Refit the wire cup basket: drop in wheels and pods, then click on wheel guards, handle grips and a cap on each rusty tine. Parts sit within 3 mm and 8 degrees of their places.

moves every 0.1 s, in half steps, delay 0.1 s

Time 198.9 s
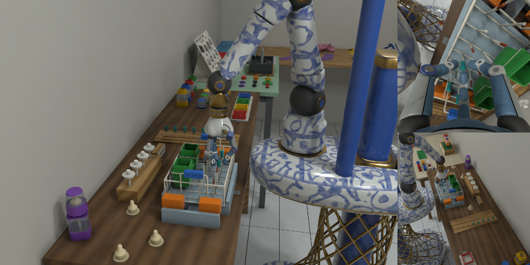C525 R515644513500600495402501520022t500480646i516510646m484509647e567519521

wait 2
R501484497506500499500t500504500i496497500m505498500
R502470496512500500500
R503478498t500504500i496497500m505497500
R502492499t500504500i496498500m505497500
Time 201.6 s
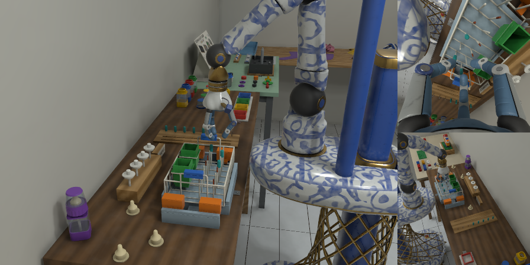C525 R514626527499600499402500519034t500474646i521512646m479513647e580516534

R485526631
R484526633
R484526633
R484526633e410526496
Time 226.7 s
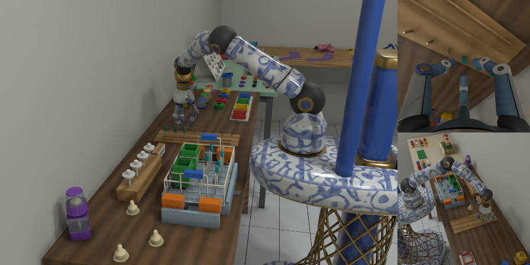C525 R483657626501600500402501519036t500474647i523513647m477513647e520559563

hold
hold
R499514498501502502500t500506500i495498500m504498500
R499530498
R498534501t500506500i495497500m504498500
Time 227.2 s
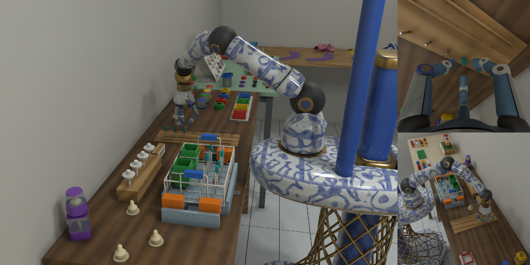C525 R483660626500600500402500519029t500478647i519512647m480512647e520560563

R498528501t500506500i495497500m504497500
R500518500t500506500i496497500m504497500
Rt500506500i495497500m504497500
Rt500506500i495497500m505498500
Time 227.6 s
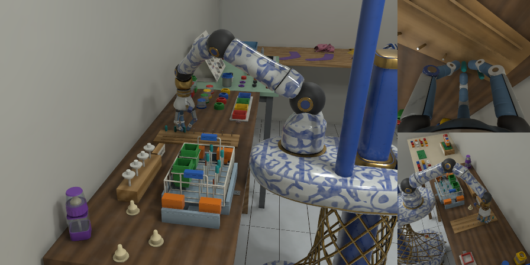C525 R483664626500600500402500519018t500485647i515509647m484509647e519562564

Rt500506500i495497500m505498500
Rt500501500i499499500m505498500
Rt500500499m505497500
Rm505497500
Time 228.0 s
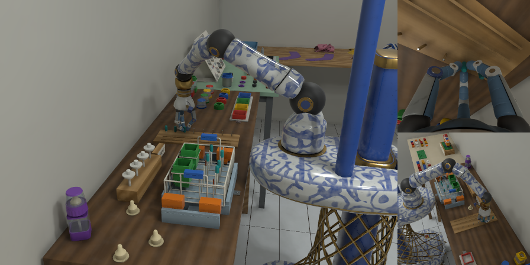C525 R483664626500600500402500519010t500487648i513507648m490506647e519562564

Rm505497500
Rt500502499i498499499m501499499
Rt500506497i492496496m505497496
Rt500510495i487493493m510494493
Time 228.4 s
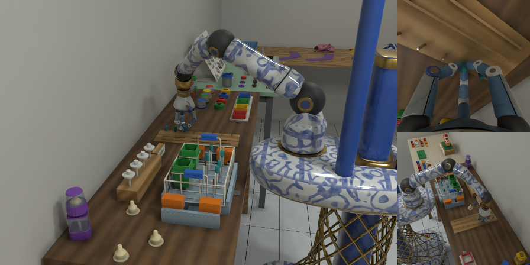C525 R483664626500600500402500519009t500487647i513507647m492505647e519562564

Rt500510495i486492492m512493493
R500496500m512494493
R500478500t500510495i487491492e500492491
R499454498
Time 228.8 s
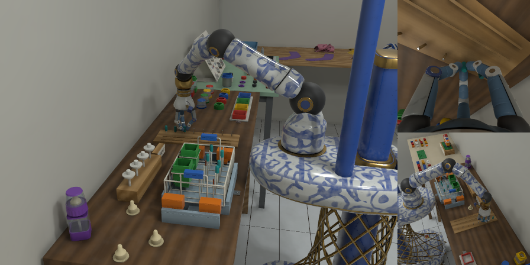C525 R483663626500600500402500519006t500489646i511507647m493504646e519562564

R501430493i486491492m512494493
R504412484
R510408457i485491491m513494492
R516416427
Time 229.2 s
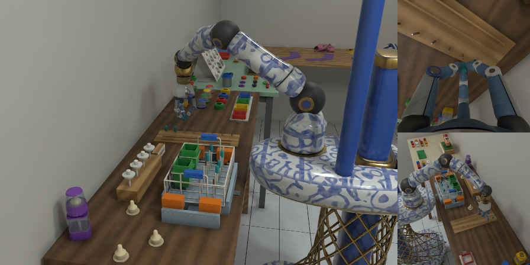C525 R483647623499600501402499520006t500489646i511507647m493504646e522554560

R519440400e537432419
R524464385e541438414
R528478378e549444419
R527482377
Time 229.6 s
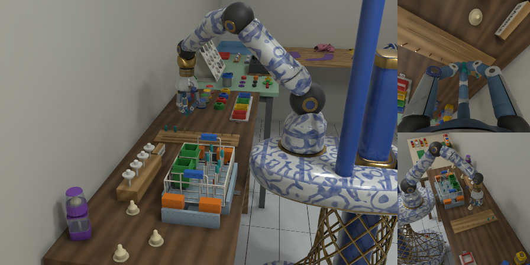C525 R488636601499600501402499520006t500489646i511507647m493504646e530539544

R526484375
R526484375
R527484377
R527484377
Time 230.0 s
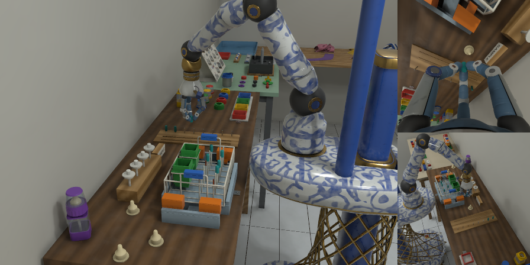C525 R493632574499600501402498520006t500489646i511507647m493504646e544528530

R527486377e568472466
R527484377
R527484377
R527484377
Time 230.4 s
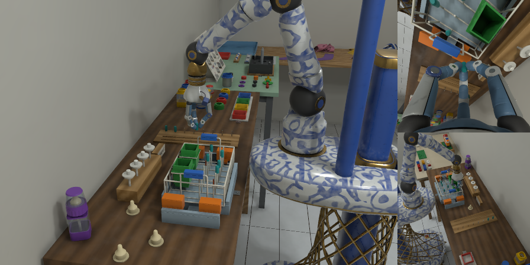C525 R498629548499600501402499520006t500489646i511507647m493504646e560521523

R526488375i486490491m513495493
R526498379
R522522400
R517542428
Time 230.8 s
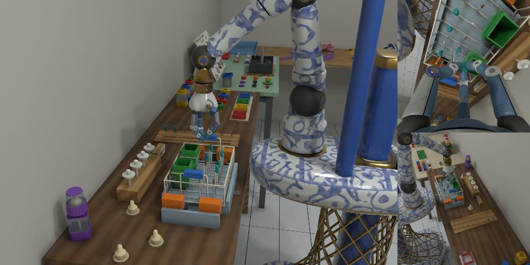C525 R503627522499600501402499520006t500489646i512506647m493504646e571518523

R509550460
R503544485
R500524500
R499508503
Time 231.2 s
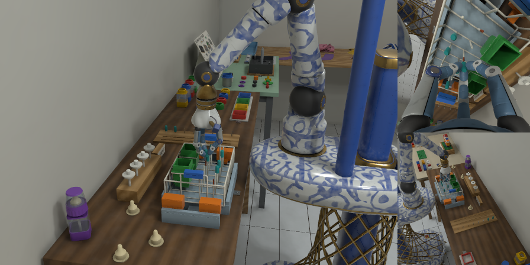C525 R505637514499600501402499520006t500489646i512506647m493504646e567520516

hold
hold
hold
R502508499498500504500
R503516501497500506500
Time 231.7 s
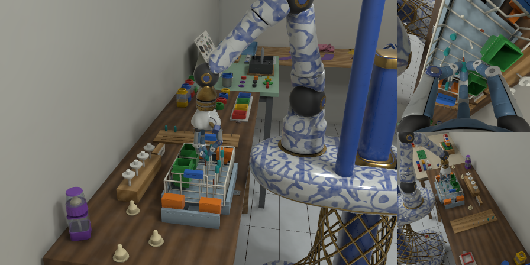C525 R505638514499600500402499520006t500489646i512506647m493504646e566520516

R503518501
R500518500
R500520500
R501522502
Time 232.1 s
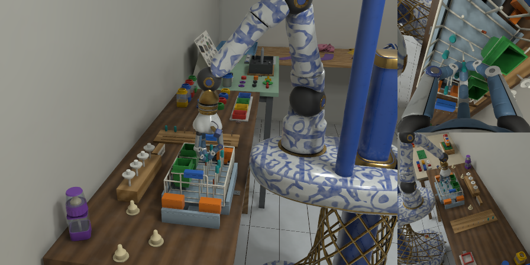C525 R505642514496600499402497520006t500489646i512506647m493504646e564521514

Re493506488
R500504500
hold
hold
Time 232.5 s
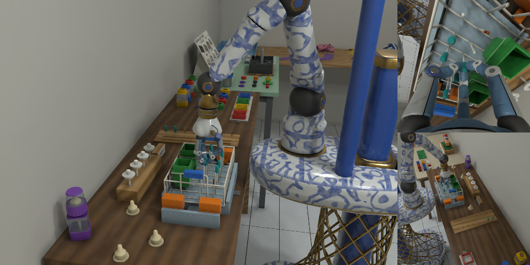C525 R505644514496600499402497520006t500489646i512506647m493504646e563522512

Rt500505498i492495496m507498497
Rt500501500i499500500m501500500
Rt500499500i501500500m499500500
Rt500498499i501500499m499501499
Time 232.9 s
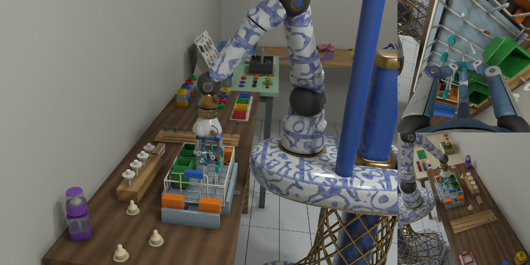C525 R505644514496600499402497520009t500488647i513507648m492505647e563522512

Rt500498499i502500499m498501499
Rt500497500i502501500
Rt500494500i505503500m493504500
Ri503502500
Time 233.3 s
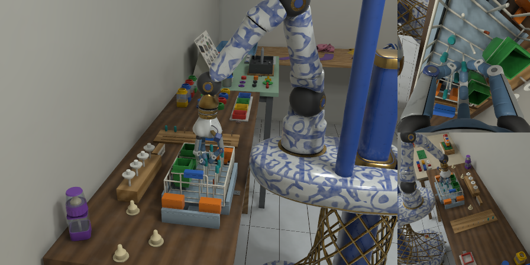C525 R505644514496600499402497520013t500485646i515508647m490506646e563522512

Rm494503501
Rt500499501
hold
hold
hold
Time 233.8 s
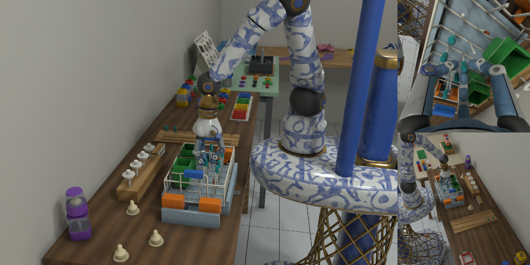C525 R505644514496600499402497520023t500480647i517509647m483509647e563522512

R499482498500500496500t500504500i497499500m503499500
R497468499502500492500t500506500i495498500m505497500
R498476501t500506500
R500492500501500497500t500506500i495497500m505497500
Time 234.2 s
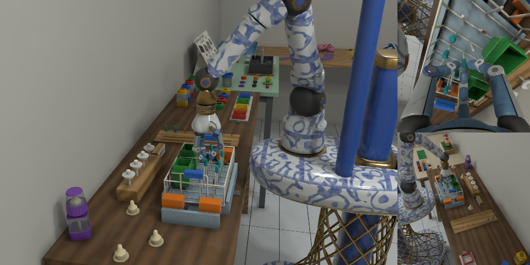C525 R505640514500600500402500520014t500486647i513508647m487507647e564521513

Rt500506500i495497500m505497500
Rt500506500i495497500m505497500
Rt500506500i495497500m505497500
Ri495497500m505497500
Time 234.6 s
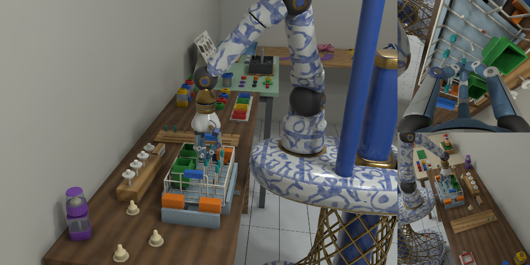C525 R505640514501600500402501520002t500493647i508505647m492505647e564522513

Rt500506497i493496496m507496496
Rt500506497i493496496m507496496
R500508500t500506497
R500516500
R498520501
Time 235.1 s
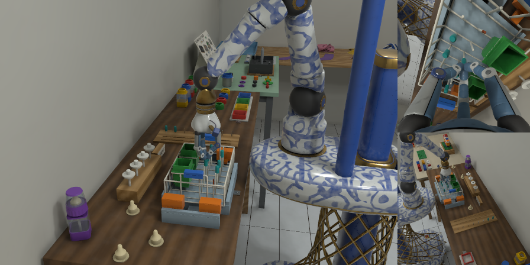C525 R505641514501600500402501519000t500494647i507504647m494504647e564522513

R501524502t500508496i492495496m509494495
R501524502
hold
hold
